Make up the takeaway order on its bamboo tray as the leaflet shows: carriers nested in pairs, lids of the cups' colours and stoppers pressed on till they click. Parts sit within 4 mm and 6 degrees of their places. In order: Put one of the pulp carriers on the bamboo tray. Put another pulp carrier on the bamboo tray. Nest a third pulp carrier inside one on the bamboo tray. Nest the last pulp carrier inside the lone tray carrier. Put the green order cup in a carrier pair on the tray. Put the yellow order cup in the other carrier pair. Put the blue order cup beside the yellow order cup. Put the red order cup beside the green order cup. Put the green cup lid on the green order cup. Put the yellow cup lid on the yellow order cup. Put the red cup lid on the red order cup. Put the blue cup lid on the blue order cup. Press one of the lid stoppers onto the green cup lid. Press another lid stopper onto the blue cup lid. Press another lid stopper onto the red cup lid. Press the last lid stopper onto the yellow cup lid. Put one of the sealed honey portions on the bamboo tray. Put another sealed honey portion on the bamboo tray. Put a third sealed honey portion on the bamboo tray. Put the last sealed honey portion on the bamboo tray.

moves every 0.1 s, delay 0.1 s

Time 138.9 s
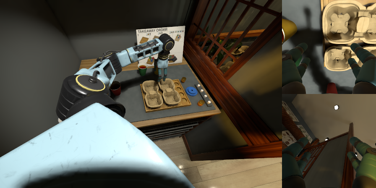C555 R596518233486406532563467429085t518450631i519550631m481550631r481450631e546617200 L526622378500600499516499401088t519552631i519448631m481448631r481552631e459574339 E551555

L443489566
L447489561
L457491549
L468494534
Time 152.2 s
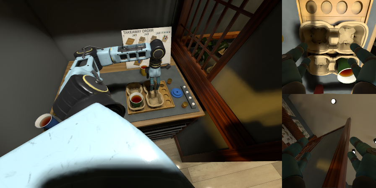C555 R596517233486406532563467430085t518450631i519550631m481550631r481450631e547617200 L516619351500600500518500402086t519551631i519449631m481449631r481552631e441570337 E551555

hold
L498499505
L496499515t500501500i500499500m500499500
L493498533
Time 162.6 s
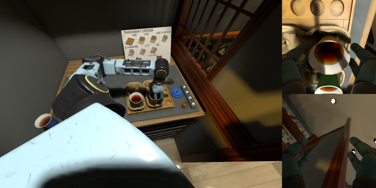C555 R596517233486406532563467430085t518450631i519550631m481550631r481450631e547617200 L521631333500600500518500402087t519552631i519448631m481449631r481551632e445578335 E551555

L499476499
L500468499
L500468499
L500474498
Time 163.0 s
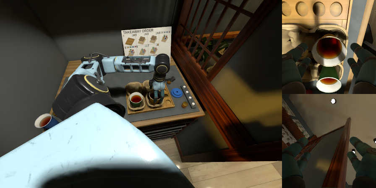C555 R596517233486406532563467430085t518450631i519550631m481550631r481450631e547617200 L521623333500600500518500402087t519552631i519448631m481449631r481551632e445576336 E551555

L500484499
hold
L499497499
hold
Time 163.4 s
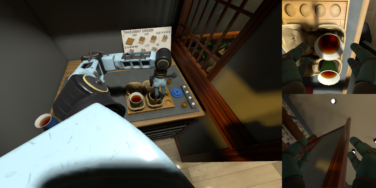C555 R596517233486406532563467430085t518450631i519550631m481550631r481450631e547617200 L521619333500600500518500402087t519552631i519448631m481449631r481551632e445575337 E551555

hold
hold
B500499504
B501498516
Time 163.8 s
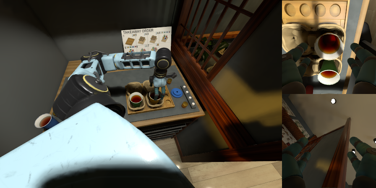C555 R596517233486406532563467430085t518450631i519550631m481550631r481450631e547617200 L521619333500600500518500402087t519552631i519448631m481449631r481551632e445575337 E551555

B501496533
B502494549
B503493560
B503492565
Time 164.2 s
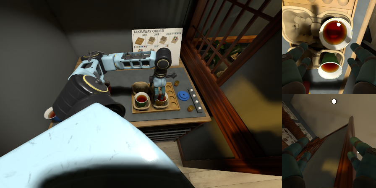C555 R596517233486406532563467430085t518450631i519550631m481550631r481450631e547617200 L521619333500600500518500402087t519552631i519448631m481449631r481551632e446575337 E551555

B503492565
B503493560
B502494549
B501496535
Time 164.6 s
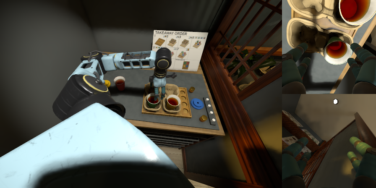C555 R596517233486406532563467430085t518450631i519550631m481550631r481450631e547617200 L521619333500600500518500402087t519552631i519448631m481449631r481551632e445575336 E551555

B501498518
B501499510
B501498518
B502497536
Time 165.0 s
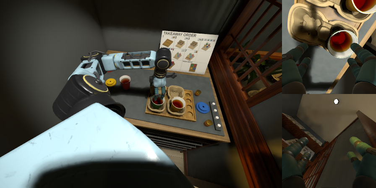C555 R596517233486406532563467430085t518450631i519550631m481550631r481450631e547617200 L521619333500600500518500402087t519552631i519448631m481449631r481551632e445575337 E551555

B503496551
B504495560
B505494565
B505495565
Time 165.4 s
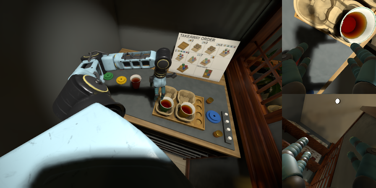C555 R596517233486406532563467430085t518450631i519550631m481550631r481450631e547617200 L521619333500600500518500402087t519552631i519448631m481449631r481551632e446575337 E551555

B504495559
B503496548
B502497533
B501499515
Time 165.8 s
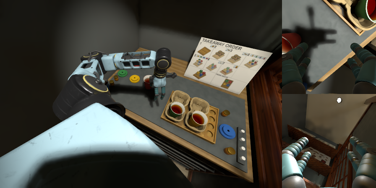C555 R596517233486406532563467429085t518450631i519550631m481550631r481450631e547617200 L521619333500600500518500402087t519552631i519448631m481449631r481551632e445575336 E551555

hold
hold
B500500500 E494500
E473503
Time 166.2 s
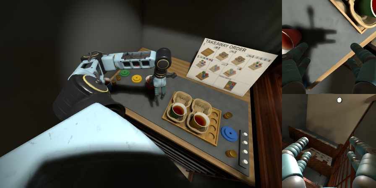C555 R596517234486406532563467430085t518450631i519550631m481550631r481450631e547617200 L521619334500600500518500402087t519552631i519448631m481449631r481551632e445575336 E551555

E442508
E412513
E396516
E398515
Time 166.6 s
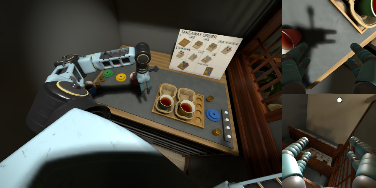C558 R590516264477406526582467453085t518450631i519550631m481550631r481450631e553616217 L487618336500600500548500412087t519552631i519448631m481449631r481551632e414574315 E533558

E421512
hold
hold
hold
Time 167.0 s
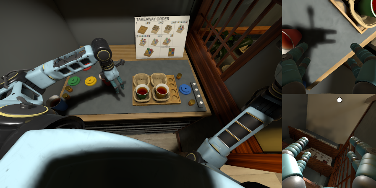C560 R577515287471406519591467476085t518450631i519550631m481550631r481450631e554615232 L459617329500600500569500428087t519552631i519448631m481449631r481551632e394573290 E518560

hold
hold
hold
hold
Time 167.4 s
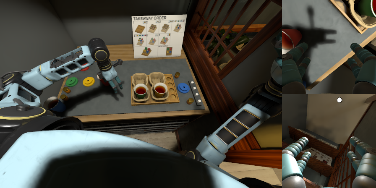C560 R576515288471406519591467477085t518450631i519550631m481550631r481450631e554615233 L458617329500600500570500428087t519552631i519448631m481449631r481551632e393573289 E517560

L492499498
L480499498m500499500r500501500
L459499497500499500500
L440498496
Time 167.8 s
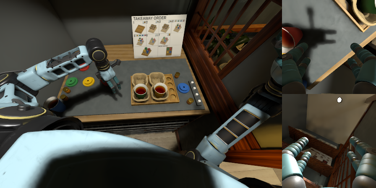C560 R576515288471406519591467477085t518450631i519550631m481550631r481450631e553615232 L452617329500600500570500429087t519552631i519448631m481449631r481552632e389569286 E517560

L425498495500498500500
L417496494
L413496491500498500500e487403452
L412495487
